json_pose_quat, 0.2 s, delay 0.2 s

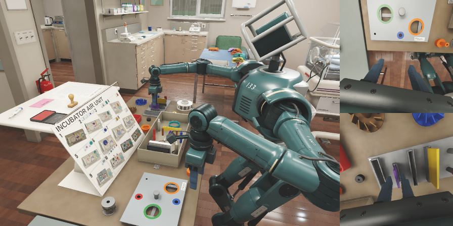R 572 -346 64, 0 0 -100, -16 -99 0, 21. L 327 391 155, 0 0 -100, -34 -94 0, 60. Base. Camera 374 902 630, 7 -89 -45, -100 -9 2
{"right": {"position": [0.572, -0.346, 0.064], "rotation": [0.002, -0.997, 0.079, 0.001], "gripper": 0.021}, "left": {"position": [0.327, 0.391, 0.155], "rotation": [0.002, -0.985, 0.171, 0.002], "gripper": 0.060}, "base": [0.000, 0.000, 0.000]}

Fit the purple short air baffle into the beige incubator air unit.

{"right": {"position": [0.573, -0.346, 0.055], "rotation": [0.002, -0.997, 0.079, 0.000]}, "left": {"position": [0.327, 0.392, 0.155]}}
